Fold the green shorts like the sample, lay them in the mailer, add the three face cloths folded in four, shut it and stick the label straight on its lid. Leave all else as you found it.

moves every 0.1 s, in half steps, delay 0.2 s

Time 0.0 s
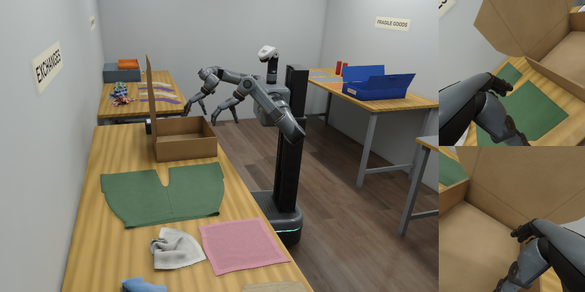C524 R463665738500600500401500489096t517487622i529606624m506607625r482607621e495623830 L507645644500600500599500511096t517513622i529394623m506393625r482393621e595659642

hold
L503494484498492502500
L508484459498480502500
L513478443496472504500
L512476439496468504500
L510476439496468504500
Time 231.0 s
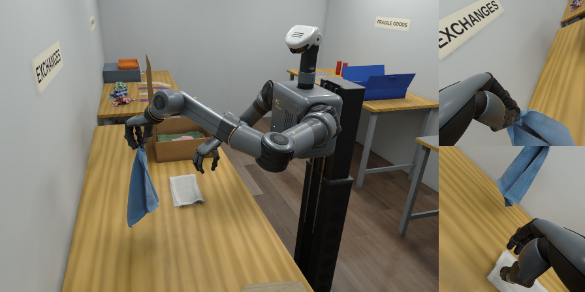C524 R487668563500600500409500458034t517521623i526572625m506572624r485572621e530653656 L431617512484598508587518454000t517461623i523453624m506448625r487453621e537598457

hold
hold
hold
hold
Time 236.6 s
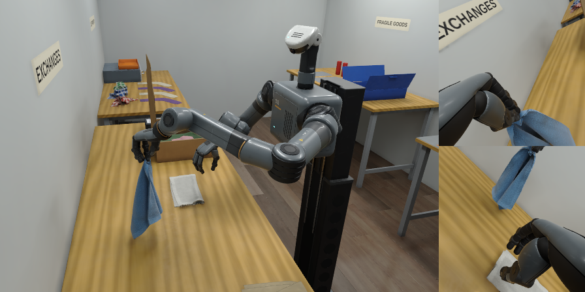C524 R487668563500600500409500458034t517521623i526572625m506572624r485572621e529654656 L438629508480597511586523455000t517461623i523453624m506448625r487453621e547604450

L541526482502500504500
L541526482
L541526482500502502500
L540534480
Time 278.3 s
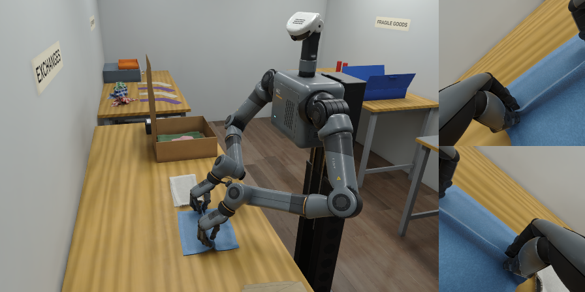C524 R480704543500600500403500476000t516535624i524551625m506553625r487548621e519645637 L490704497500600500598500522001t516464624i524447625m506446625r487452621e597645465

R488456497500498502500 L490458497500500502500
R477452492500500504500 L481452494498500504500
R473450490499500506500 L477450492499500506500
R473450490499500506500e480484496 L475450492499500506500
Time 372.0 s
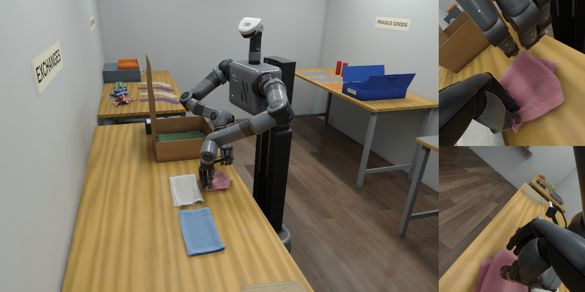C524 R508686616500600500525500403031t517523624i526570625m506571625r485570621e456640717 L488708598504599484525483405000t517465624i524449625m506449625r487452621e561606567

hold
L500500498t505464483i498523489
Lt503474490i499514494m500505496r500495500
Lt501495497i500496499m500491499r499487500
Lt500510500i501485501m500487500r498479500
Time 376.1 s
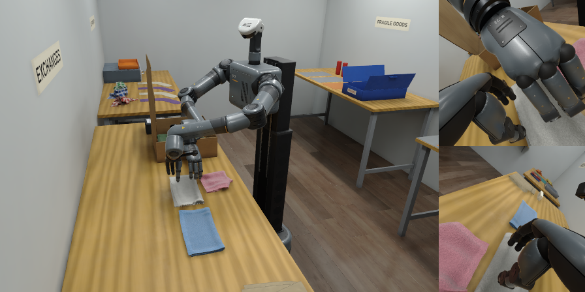C524 R472694596500600500526500403052t517513624i527581625m506581625r484581621e455632707 L450694591500600500525500403052t517487624i527420625m506419625r484419621e534614573

R498542500 L498542500
R498542500 L500544500
R498544500 L500544500
R500536498 L498534500
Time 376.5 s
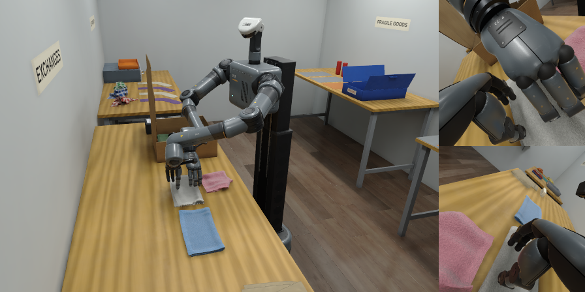C524 R471704596500600500526500403052t517513624i527581625m506581625r484581621e458635705 L449704591500600500525500403052t517487624i527420625m506419625r484419621e532619576

R498524500 L500522500
R500514500 L500514500
R500512500 L500512500
R502510500 L502512500
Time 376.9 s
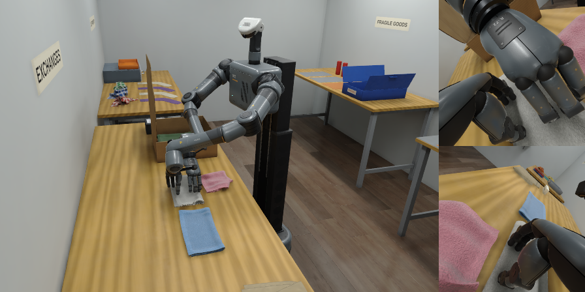C524 R471710596500600500526500403052t516513624i527581625m506581625r484581621e460637704 L449710590500600500525500403052t517487624i527420625m506419625r484419621e530622578

Li500499500e496498500
R500508500
hold
Rt502501500i500501500
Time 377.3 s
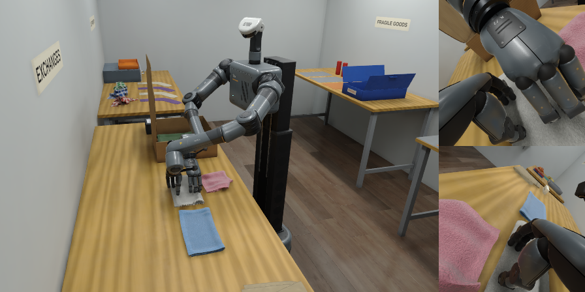C524 R471710596500600500526500403052t516512624i527580625m506581624r484581621e461637704 L449710591500600500525500403052t517488624i527420625m506419624r484419621e529622578

Rt501506500i500495500m500495500r500495500 Lt500495500i500505500m500505500r500505500
hold
Rr500495500 Lt500495500m500505500r500505500
Rt501505500i500495500m500495500r500495500 Lt500495500i499505500m500505500r500506500
Ri500495500r500495500 Li499506500m500505500r501506500
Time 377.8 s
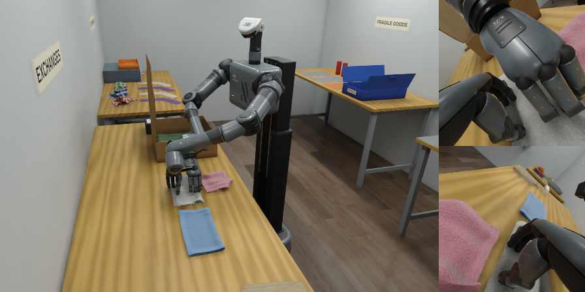C524 R471710596500600500526500403046t516514624i526576625m506577624r485576621e461637704 L449710591500600500525500403046t517485624i526423625m506423624r485424621e529622578

Rt501505500i500495500m500495500r500495500 Lt500496500m500505500r501506500
Rt501505500i500495500m500495500r500495500 Lt500495500i499506500m500505500r501506500
Rt501505500i500495500r500495500 Lt500495500i499507500m500505500r501506500
Rt501506500i500495500m500496500r500495500 L500508496t500495500i499507500r501506500
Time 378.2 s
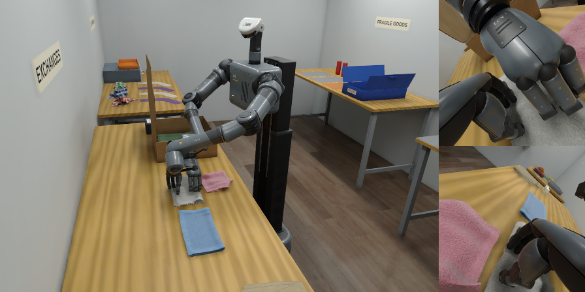C524 R471710596500600500526500403038t516516624i526571625m506572624r485570621e461637704 L449710591500600500525500403037t517482624i526427625m506428624r486432621e529622578

Rt501506500i499495500m500496500r500495500 Lt500494499i499507499m500505500r501506500
Rt501507500i499494500m500496501r500495500 Li499508499m500504500r501506500
Rt501507500i499494500m500496501r500495500 Lt500494500i499507499m500504500r501506499
Rt501508500i499494500m500495500r500495500 Lm500504500r501506499
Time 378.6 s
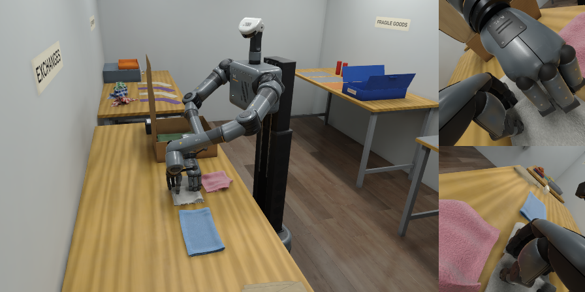C524 R471710596500600500526500403030t516520624i525565625m506567625r486564621e461637704 L449710591500600500525500403026t517477623i525434625m506433624r486440622e529622578

R498510502t501508500i499494500m500494500r500495500 L500508498t500495500i499506499m500504500r501506500
Rt501508499i499493499m500494499r500495500 Lt500494500i499505500m500504501
Rt501504499i499493499m500494499r500495500 Lt500493500i500505500m500504501r500505500
R498510500i499494499m500494499r500495500 Lt500493500i499506500m500505500r501506500
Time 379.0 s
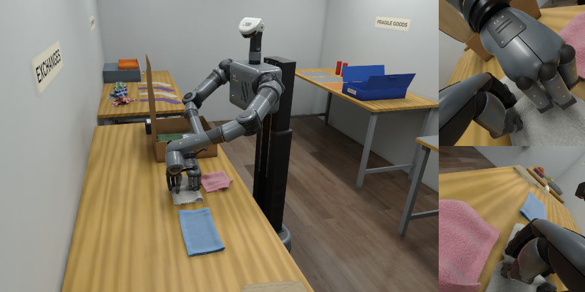C524 R471710596499600500526500403018t516525624i524558625m506562625r486558621e461637704 L449710591500600500525500403019t517474624i525439625m506438624r487447621e529622578

Ri499495500m500495500r500494500 Lt500492499i499507499m500506499
Ri500495500m500495500r501494500 Lt500497499i499508499m500506499
Ri499494499m500495500r501494499 Li500503499m500506500
Rm500494500 Lm500506500
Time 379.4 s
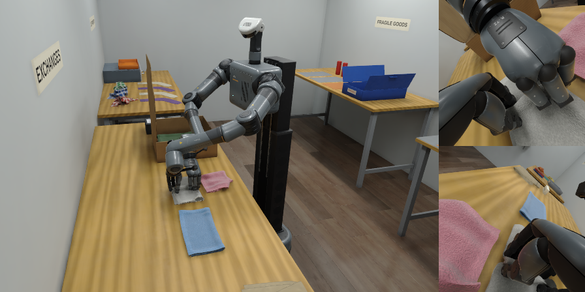C524 R471710596499600500526500403013t516525624i524552625m506557625r487552622e461637704 L449710591500600500525500403012t517471624i524442626m506442625r487452621e529622578

Rm500494500 Lm500506500
Rm500494499 Lt501491498i499507498m500503498r500499500
Rt501512498i500495498m500497498 L500510496t502478493i499514495m500506496
Rt503525493i499488495m500494496 Lt504466486i498520491m500509494
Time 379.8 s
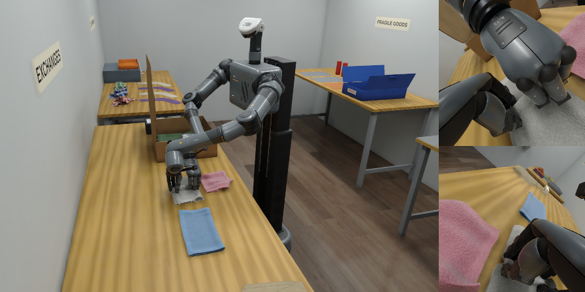C524 R471710596499600499526500403011t516524624i524550625m506553626r487549621e461637704 L449710591500600500525500403010t517471624i524442625m506446626r487452621e529622578

Rt505537486i498481491m500490494 Lt504464484i498521490m500511494
Rt505538484i498479489m500489494
Rr500498500
Rt505536485m500489494 Li498520491r500501500
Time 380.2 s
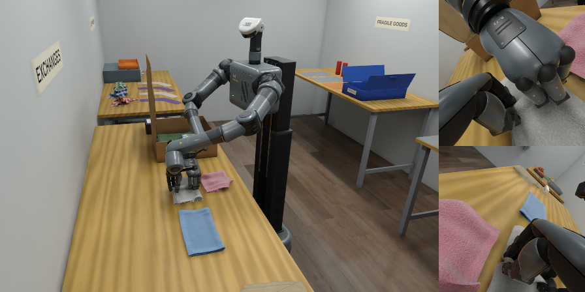C524 R471710596499600500526500403005t516529623i524549625m506552625r487550621e461637704 L449710591500600500525500403005t516466623i524445624m506445625r487451621e529622578

Ri498478489 Li498521491m500512495
Rm500488494 Lt505466484m500513494
R500496500t505536485 L500498498
R502476500m500487494 L500476496t505465484i498521490m500513494
R502460500 L500458496
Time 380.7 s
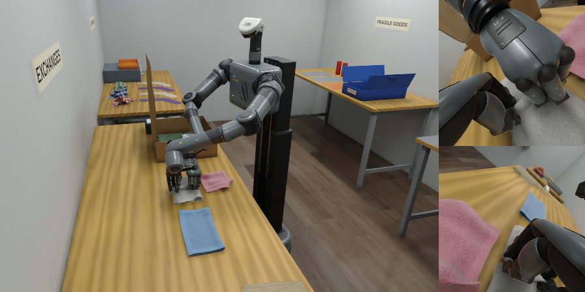C524 R471710596500600500526500403004t516530623i524550625m506552625r487550622e460637704 L449710591500600500525500403004t516467623i524446625m506445625r487452622e530622578

R502450502t505536484m500487493 L500446498t505465484i498521490
R504446504 L500444500m500514493
R502448502m500487493 L498446500
R502444502e481474508 L498440500e511466487
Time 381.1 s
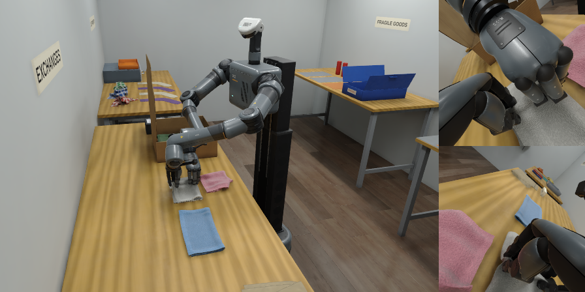C524 R471700596500600500525500403004t516531623i524550625m506552625r487550622e457634706 L450700590500600500525500403004t516466623i524447625m506445626r487452622e533617575

R500432504496500498500e477472514 L498428502t505464483e513458485
R501424506494500499500e476474518 L496420504e513460489
R501422508496500496500 L499418506e511460489
R501420508496500496500 L499416506
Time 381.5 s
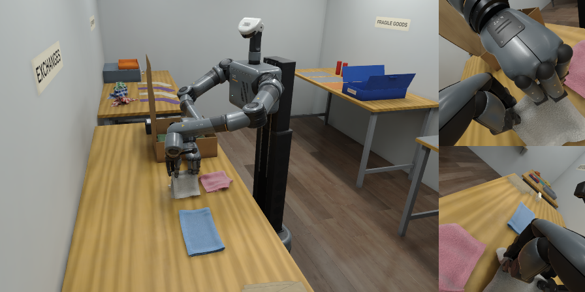C524 R471685597500600497525497403004t516531623i524550625m506552626r487549622e452629709 L449685591500600500525500403004t516466623i524447625m506445626r487452622e536609572

R501422506494500499500 L496416504
R500440504 L496436502
R502474502 L500470500
R502494500500500498500
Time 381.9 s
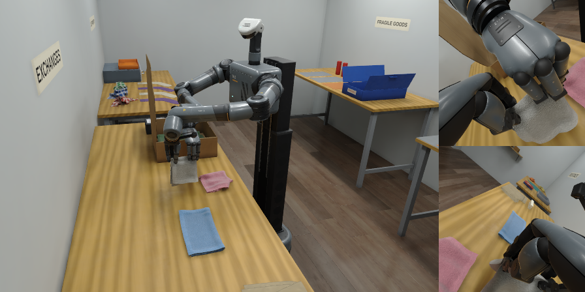C524 R471669598501600493526493404004t516531623i524550625m506552626r487549622e448624712 L449669592500600500525500403004t516466623i524447625m506445626r487452622e538602570

L498498498
hold
Li498522490
Lm500515493
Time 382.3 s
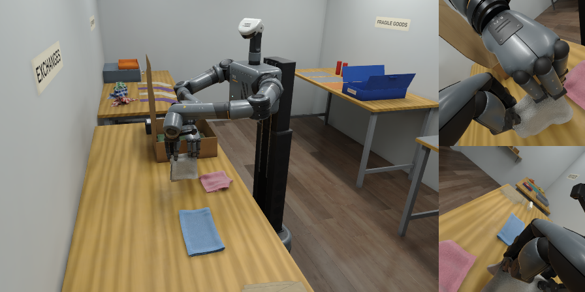C524 R471668598502600493526493404004t516531623i524550625m506552626r487549622e448623712 L449668592500600500525500403004t516466623i524447625m506445626r487452622e538602570

R500504502 L498498500
hold
hold
Lt505463483
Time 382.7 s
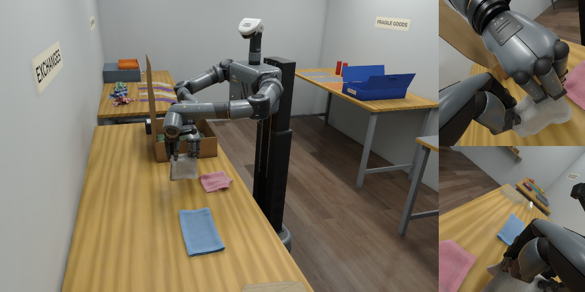C524 R471668598502600493526493404004t516531623i524550625m506552626r487549622e448623712 L449668592500600500525500403003t516467624i524447625m506446626r487452622e538602570

hold
Li498522490m500515493
R502502500 L500498498
hold
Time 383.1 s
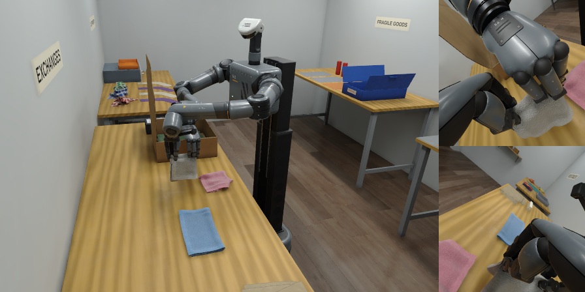C524 R471668598502600493526493404004t516531623i524550625m506552626r487549622e448623712 L449668592500600500525500403003t516466624i524447625m506446626r487452622e538602570

Lt505462482i498523489m500516492
R502502500
hold
hold
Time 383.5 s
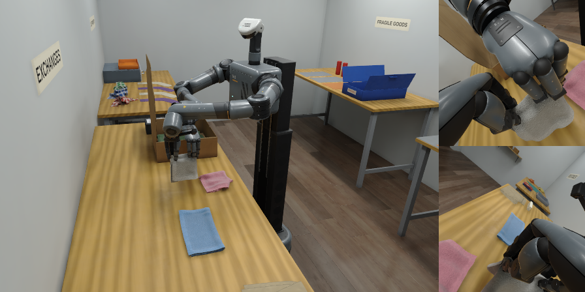C524 R471668598502600493526493404004t516531623i524550625m506552626r487549622e448623712 L449668592500600500525500403003t516467624i524448625m506446626r487452621e538602570

hold
hold
hold
hold
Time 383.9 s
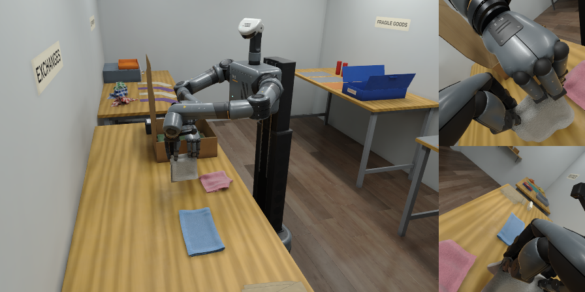C524 R471668598502600493526493404004t516531623i524550625m506552626r487549622e448623712 L449668592500600500525500403003t516467624i524448625m506446626r487452621e538602570

hold
hold
hold
hold
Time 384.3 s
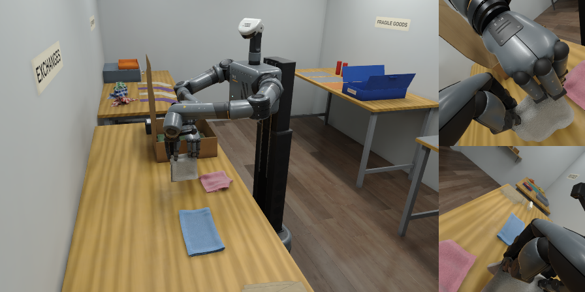C524 R471668598502600493526493404004t516531623i524550625m506552626r487549622e448623712 L449668592500600500525500403003t516467624i524448625m506446626r487452621e538602570

hold
hold
hold
hold
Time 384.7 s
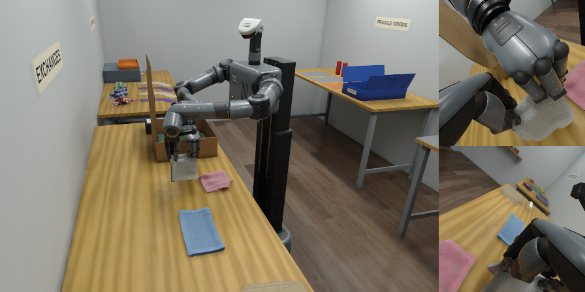C524 R471668598502600493526493404004t516531623i524550625m506552626r487549622e448623712 L449668592500600500525500403003t516467624i524448625m506446626r487452621e538602570

hold
hold
hold
hold
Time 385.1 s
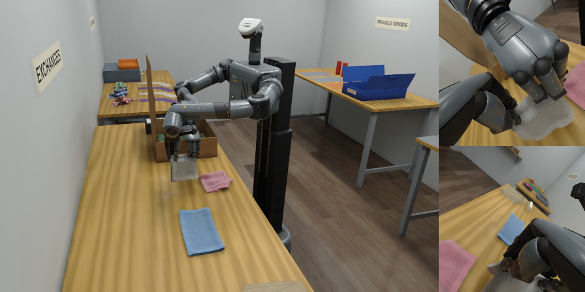C524 R471668598502600493526493404004t516531623i524550625m506552626r487549622e448623712 L449668592500600500525500403003t516467624i524448625m506446626r487452621e538602570

hold
hold
hold
hold
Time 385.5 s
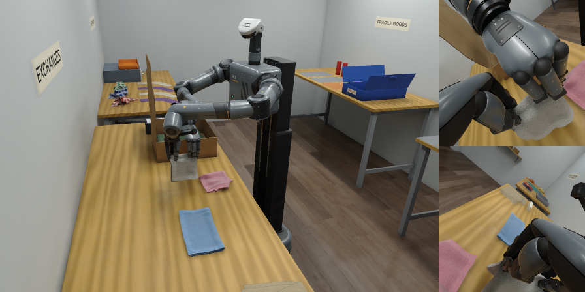C524 R471668598502600493526493404004t516531623i524550625m506552626r487549622e448623712 L449668592500600500525500403003t516467624i524448625m506446626r487452621e538602570

R502486526498494500500 L504482520500492500500
R505470550498486498500 L508466539500486500500
R506464562498484498500t505536484 L509458549500484502500
R506462564498484498500 L509458549500484502500
R506464560498484498500e483478552 L510460547500482500500
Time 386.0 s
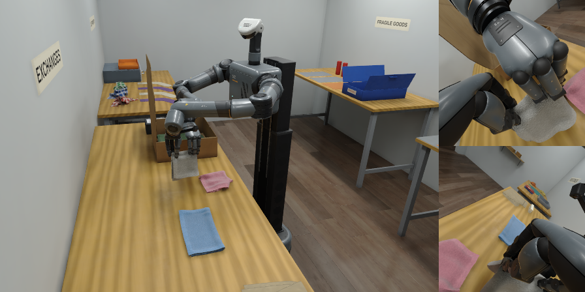C524 R472664604503600492532491406004t517531623i524550625m506552626r487549622e445622720 L450664597500600500532500405003t516467624i524448625m506446626r487452621e543599569

R505464556498484498500 L510462543500482500500
R505464556500482498500 L512462543500482500500
R505464558500482498500 L512460545500484500500
R506462560498484498500 L510458547500484500500
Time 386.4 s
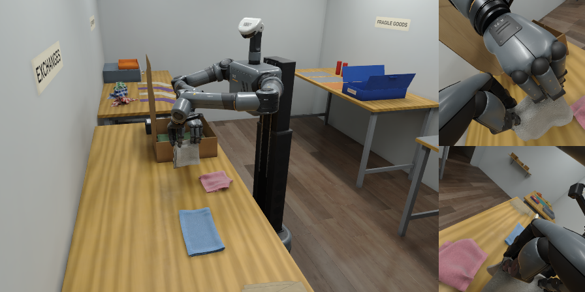C524 R473656617505599490543489411003t517531623i524550625m506552626r487549622e442618731 L453656607500600500544500410003t515467624i524449625m506446626r487452621e548593568

R506462560498484498500 L510460547500482500500
R505464558500482498500 L510460545500482500500e516472501
R505466554500484498500 L510462541500484502500e508472503
R503480534500490498500 L504476524500490502500
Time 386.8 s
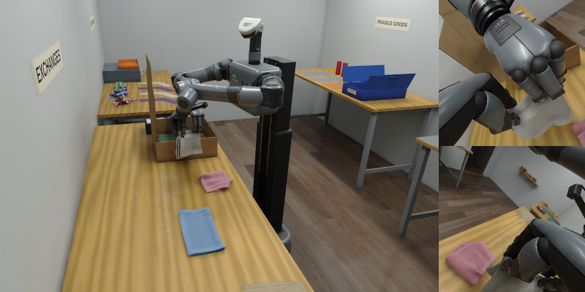C524 R474647630507599489554487417003t517531623i524550625m506552626r487549622e441614742 L456647618501600500555499416003t515467624i524449625m506446627r487452621e551588568

R503494512 L501492506
hold
hold
hold
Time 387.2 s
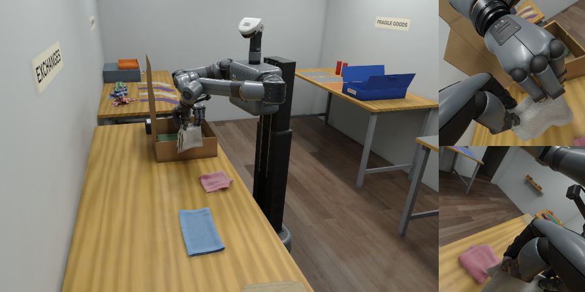C524 R475643636508599488559486421003t517531623i524550625m506552626r487549622e441613746 L457643623500600500560500420003t514467624i524449625m506446627r487452621e552586568

hold
L500498500500500500500
hold
B500500498
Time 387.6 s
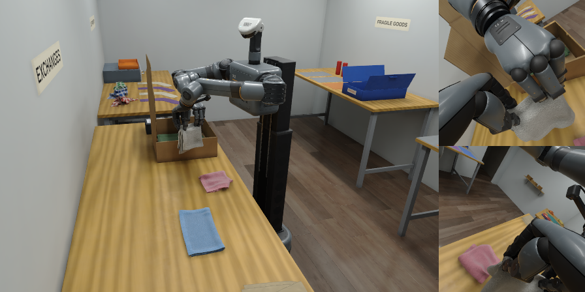C524 R475643636508599489560486421003t517531623i524550625m506552626r487549622e441613746 L457643623500600500560500420003t514467624i524449625m506446627r487452621e552586568

B500500489
B500500474
R500500502 L496498500 B500500456
B500500443
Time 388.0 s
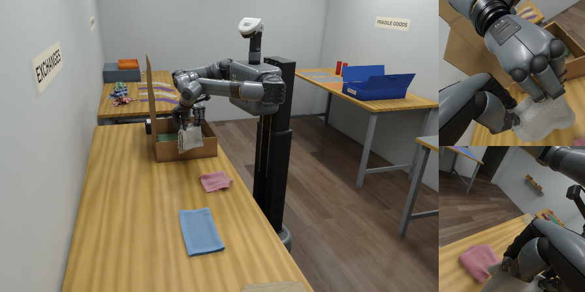C524 R474644637508599489558486420003t517531623i524550625m506552626r487549622e442613749 L455643624500600500558500419003t514467624i524449625m506446627r487452621e548586568

R497500506 B500500435
B500500432
R502502500500502500500 B500500434
L500498498 B500500440
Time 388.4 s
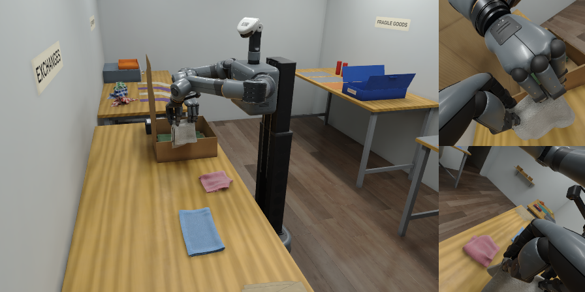C524 R464643653506599487543486411003t517531623i524550625m506552626r487549622e454613770 L443643643500600500543500410003t515467624i524449625m506446627r487452621e523586572

B500500451
R502500498 B500500466
R502500496m500486493 L500500496 B500500484
L501500492
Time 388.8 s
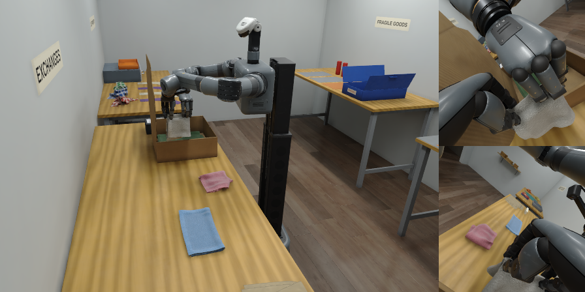C524 R458644670504599486527486405003t516531623i524550625m506552626r487549622e466613785 L436643664500600500527500404003t516467624i524449625m506447626r487452621e504586579

hold
hold
R500500498500500500500
hold
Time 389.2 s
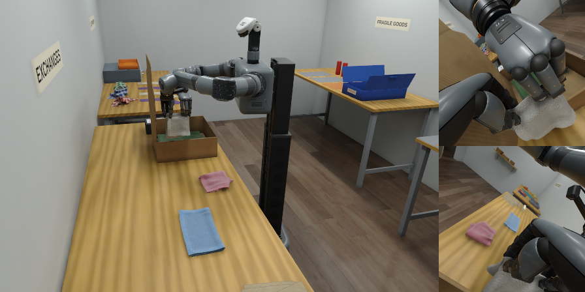C524 R457643671503599486525486404003t516531623i524550625m506552626r487549622e467613785 L435643665500600500526500403002t516467624i524448625m506447626r487452621e504586579

hold
hold
R502500498500500500500 L502500498
hold
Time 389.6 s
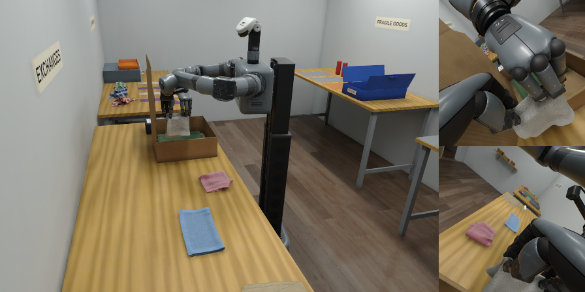C524 R457643671503599486526486404003t516531623i524550625m506552626r487549622e467613785 L435643665500600500526500403002t516467624i524449625m506447626r487452621e504586579

R500500500
hold
hold
R498500504 L498500504
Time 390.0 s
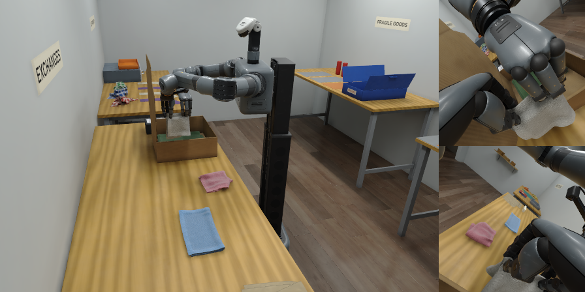C524 R457643671503599486526486405003t516531623i524550625m506552626r487549622e467613785 L436643665500600500526500403002t516467624i524449625m506447626r487452621e504586579

R492504525 L492502525
R487506549502502500500 L485502550
R482506562 L480504562
R482506564504500500500 L480504566
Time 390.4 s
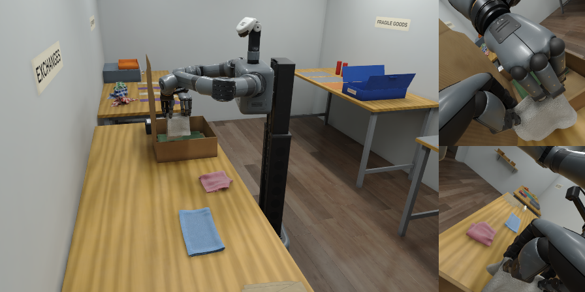C524 R457644674503599486526486405003t516531623i524550625m506552626r487549622e469613790 L435644668500600500526500403002t516467624i524449625m506447626r487452621e499587582

R482506562 L482504562
R483506560504502502500 L481504558e455506536
R485506558 L481504558e457504538
R485510558 L483506558e460506540
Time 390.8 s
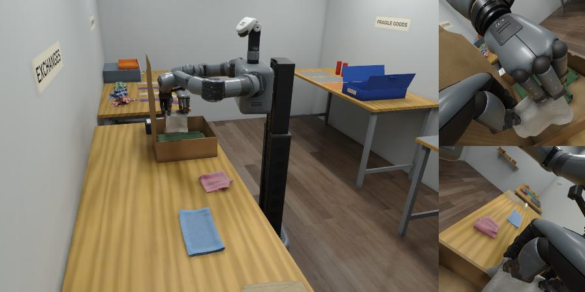C524 R452645689503599488526488404003t516531623i524550625m506552626r487549622e476612799 L431645683500600500526500403002t516467624i524449625m506447626r487452621e489589589

R487526551504500500500 L487524551e467510535
R488540541506500499500 L486540541
R489548535506500499500 L487548533
R489550533506500501500 L489550531
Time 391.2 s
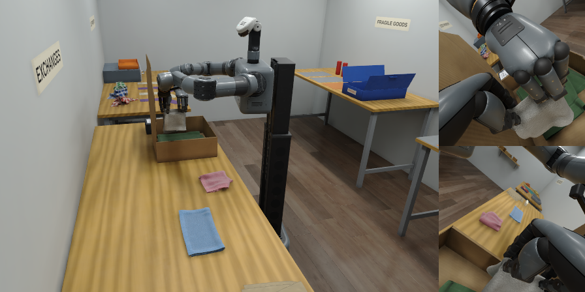C524 R450649700502600490525490404003t516531623i524550625m506552626r487549622e482612805 L428649695500600500526500403002t516467624i524449625m506447626r487452621e481592597

R491550535 L491550533
R493550535504500502500e517500514 L491548533
R494548527504502502500 L492546525
R497544512504502502500 L495544511
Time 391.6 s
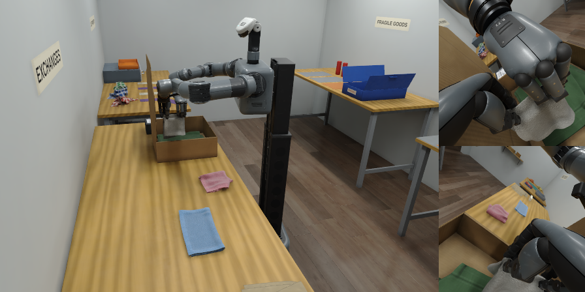C524 R447660708502600493526493404003t516531623i524550625m506552626r487549622e486613808 L425660702500600500526500403002t516467624i524449625m506447626r487452621e476598604

R498544504 L498542502
R500540502 L498540502
R502524502502500500500 L498526500
R500510502
